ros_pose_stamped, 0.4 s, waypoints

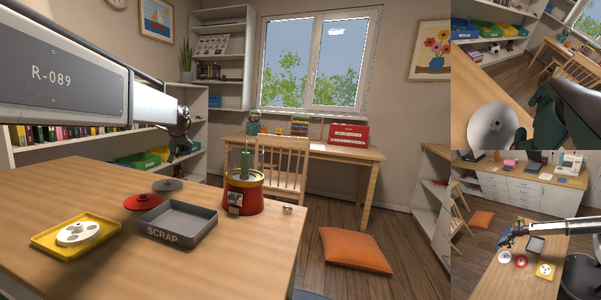R 855 208 115, -2 19 -98, 99 13 0, 21, tips 17 20 105, 16 76 105, 6 36 87, -9 31 78, -18 32 69. Base. Camera 82 -237 380, 93 28 -24, 30 -95 4
pose: {position: {x: 0.8551, y: 0.2081, z: 0.1155}, orientation: {x: -0.656, y: -0.749, z: -0.064, w: 0.069}}
gripper: {position: 0.0211}
thumb: {thumb_x: 0.0167, thumb_y: 0.0200, thumb_z: 0.1054}
index: {index_x: 0.0164, index_y: 0.0764, index_z: 0.1053}
middle: {middle_x: 0.0061, middle_y: 0.0359, middle_z: 0.0866}
ring: {ring_x: -0.0090, ring_y: 0.0310, ring_z: 0.0778}
little: {little_x: -0.0184, little_y: 0.0321, little_z: 0.0695}
base: {forward: 0.0000, left: 0.0000, turn_left: 0.000}

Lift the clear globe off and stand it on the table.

pose: {position: {x: 0.8414, y: 0.1211, z: 0.1694}, orientation: {x: -0.658, y: -0.750, z: -0.045, w: 0.049}}
gripper: {position: 0.0208}
thumb: {thumb_x: 0.0166, thumb_y: 0.0201, thumb_z: 0.1051}
index: {index_x: 0.0164, index_y: 0.0754, index_z: 0.1053}
middle: {middle_x: 0.0061, middle_y: 0.0361, middle_z: 0.0870}
ring: {ring_x: -0.0091, ring_y: 0.0309, ring_z: 0.0775}
little: {little_x: -0.0182, little_y: 0.0328, little_z: 0.0710}
base: {forward: 0.0001, left: -0.0001, turn_left: 0.000}
